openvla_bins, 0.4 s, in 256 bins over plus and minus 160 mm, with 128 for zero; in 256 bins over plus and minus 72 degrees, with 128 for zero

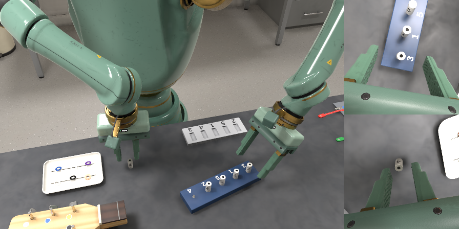R -107 96 798, 0 73 68, -99 8 -9, 30. L 188 111 777, -44 80 41, -49 -60 63, 68. Camera 663, 0 -73 -69

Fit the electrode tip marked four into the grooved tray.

85 91 119 128 128 128 70 76 106 112 126 134 141 156
